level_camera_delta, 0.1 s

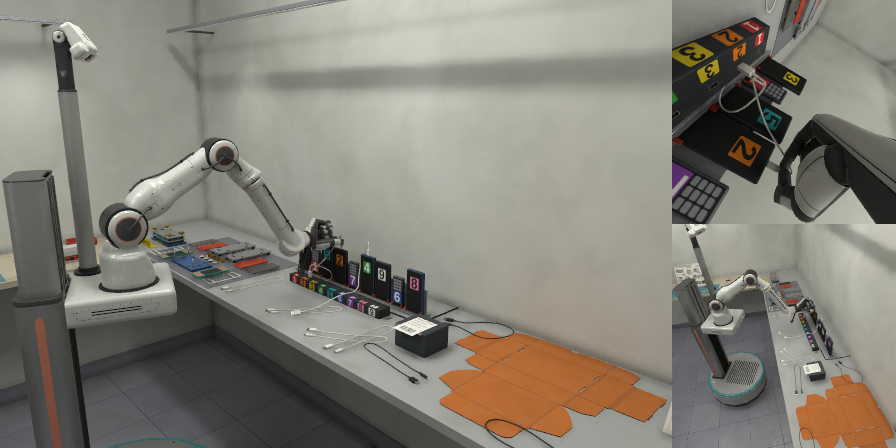R 19 570 2059, 91 13 39, -39 -2 92, 0, tips 23 56 155, 26 74 157, 10 64 89, -15 61 80, -31 59 72. Base. Camera 1538, 0 24 97, 100 1 0

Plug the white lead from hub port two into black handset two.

R499504498499500501500t503510494i502490494m500500500r500500500l500500500 B500500500
